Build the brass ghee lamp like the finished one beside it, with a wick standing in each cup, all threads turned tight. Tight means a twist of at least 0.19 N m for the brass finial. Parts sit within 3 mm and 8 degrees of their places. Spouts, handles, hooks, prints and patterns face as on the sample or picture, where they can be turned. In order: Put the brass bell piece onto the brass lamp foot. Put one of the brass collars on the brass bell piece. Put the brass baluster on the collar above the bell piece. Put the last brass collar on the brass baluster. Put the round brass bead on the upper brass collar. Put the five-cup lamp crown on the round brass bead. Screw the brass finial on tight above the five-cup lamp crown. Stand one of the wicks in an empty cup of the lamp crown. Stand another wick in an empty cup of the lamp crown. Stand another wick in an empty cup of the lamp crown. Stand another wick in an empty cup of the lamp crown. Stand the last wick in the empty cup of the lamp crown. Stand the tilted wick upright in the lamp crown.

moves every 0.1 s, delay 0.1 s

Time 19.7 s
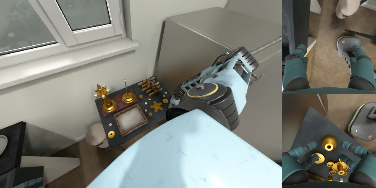C555 R565681345500600500457500410052t519466617i519534617m481534617r481466617e587556322 L377639217500600500574500568112t519566631i519434631m481434631r481566631e409579148 E457555

R500522499
R500518499
R500513499t500502499i500498499m500498499r500502499
R501509499t500504499i500494499m500494499r500506499
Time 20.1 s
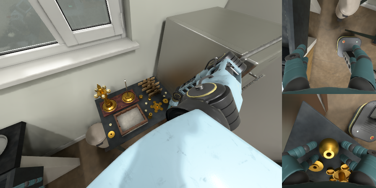C555 R565689345500600500457500410052t519466617i519534617m481534617r481466617e583562325 L377639217500600500574500568112t519566631i519434631m481434631r481566631e410579147 E457555

R501507500t500506495i500494495m500494495r500506495e493505505
R500505500t500504499i500493498m500493498r500507498
R500503500t500510496i500485494m500485494r500515494
R500502499t500514494i500478489m500478489r500523489
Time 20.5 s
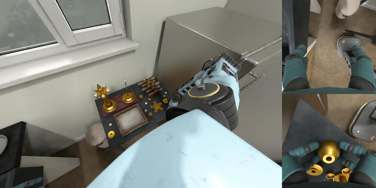C555 R565691345500600500457500410039t519472614i519528614m481528614r481472614e581564326 L377638217500600500574500568112t519566631i519434631m481434631r481566631e410579147 E457555

R501503499t500518489i500473483m500472482r500528482
Rt500516491
Rt500513493i500477486m500475484r500526484
Rt500514493i500477486m500474484r500527483
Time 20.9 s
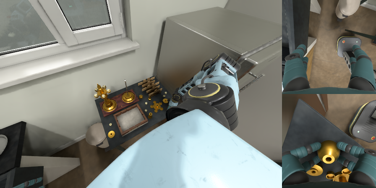C555 R566691346500600500457500410031t519476612i519524613m481525613r481474613e581564327 L377639217500600500574500568112t519566631i519434631m481434631r481566631e410579148 E457555

Ri500477485m500474483r500527482
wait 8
R500499500
R499496500
R498490503499497500500
R496485506500493500500
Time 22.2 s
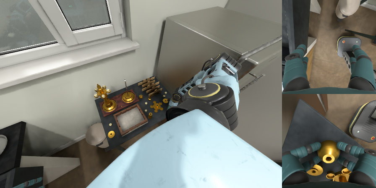C555 R565691345500600500458500409031t519476612i519523613m481524613r481474613e581564326 L377638217500600500574500568112t519566631i519434631m481434631r481566631e409578147 E457555

R494482510500487500500
R491483513500482500500
R489486517500479500500
R488490518500477500500
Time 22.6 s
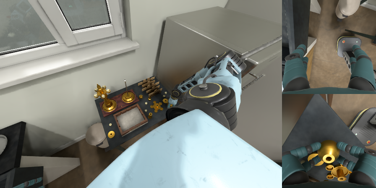C555 R563686349500600500473500404031t519476612i519523613m481524613r481475613e583561325 L377638217500600500574500568112t519566631i519434631m481434631r481566631e409579147 E457555

R488494519500477500500
R488496519500477500500
R489498518501480500500
R490499516501483500500
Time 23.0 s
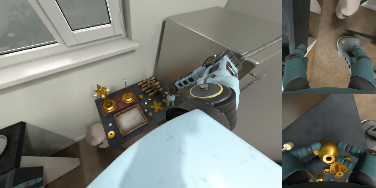C555 R559684356500600499501499400031t519476612i519523613m481524613r481475613e581562326 L377638217500600500574500568112t519566631i519434631m481434631r481566631e409578147 E457555

R492500513501488500500
R494501509500493500500
hold
hold
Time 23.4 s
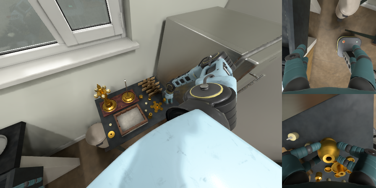C555 R556685361500600499515499401031t519476612i519523613m481524613r481475613e578564328 L377638216500600500574500568112t519566631i519434631m481434631r481566631e410579147 E457555

R500498500
hold
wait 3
R501503498t500507497i500487493m500487493r500515492
R502506498501499500500t500501500i500501500m500501500r500501500
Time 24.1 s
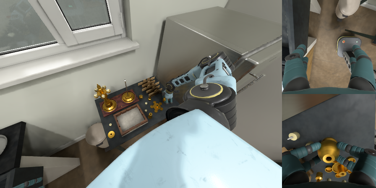C555 R556685361500600499515499401031t519476612i519523613m481524613r481475613e578564328 L377638216500600500574500568112t519566631i519434631m481434631r481566631e410579147 E457555

R503505498t500498502i500504503m500503503r500496503
Rt500493506i500508507m500508507r500491507
Rt500492507i500508508m500508508r500491508
Ri500505504m500506505
